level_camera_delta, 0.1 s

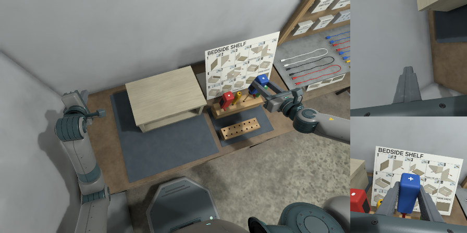R 386 681 418, -28 43 86, 95 0 31, 41. L -386 666 353, -26 57 78, 18 82 -55, 0. Base. Camera 1810, 0 94 35, 100 0 0

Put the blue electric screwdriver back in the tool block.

R499500500500500500490 L500500501500500500501 B500500500
